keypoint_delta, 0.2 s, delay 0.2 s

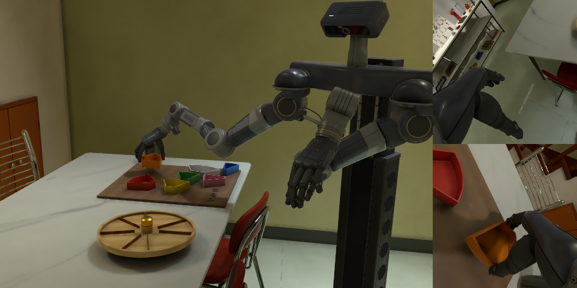R -272 548 1905, -7 97 24, -97 0 -26, 84, tips 15 -2 125, 24 97 126, 6 97 125, -10 42 56, -22 42 51. L 214 383 1034, 0 100 0, 71 0 71, 96, tips 15 12 123, 21 -106 124, 4 -106 125, -12 -107 122, -28 -104 102. Base. Camera 627, 0 25 97, 100 -1 0

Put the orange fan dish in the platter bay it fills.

R516476433478499505512499494t500515501i500493501m500492500r500500500l501500500 L500500500 B500500500
